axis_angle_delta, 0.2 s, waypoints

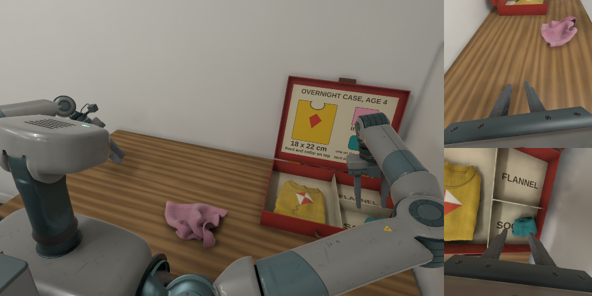R 588 -628 112, 1 -27 -96, 3 -96 27, 58. L 586 259 82, 18 -63 -75, -96 -28 1, 36. Base. Camera -207 -337 651, 85 21 -48, 27 -96 6

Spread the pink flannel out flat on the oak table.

right position: -0.7 3.2 3.3; rotation: 0.14 0.15 0.98 12.0; gripper: 5.7
left position: -1.1 -1.2 2.1; rotation: 0.39 0.53 0.75 9.9
base: 0.0 0.0 0.0
